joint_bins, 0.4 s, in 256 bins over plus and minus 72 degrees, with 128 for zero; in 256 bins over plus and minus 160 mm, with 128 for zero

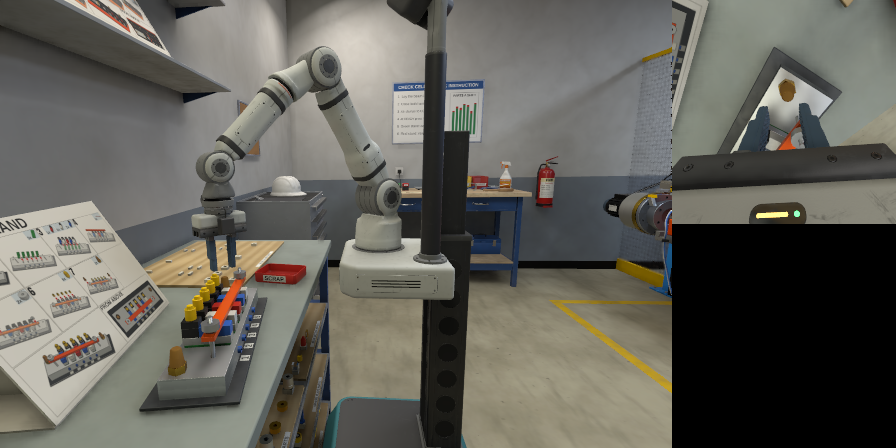R joints -41 27 110 0 44 84, 431 328 113, 0 0 -100, -68 -73 0, 33. Torso joints 527. Base. Camera 89 1102 347, 9 -98 -18, -100 -9 -2

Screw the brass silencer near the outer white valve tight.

116 127 113 128 144 91 120 128 128 128 128
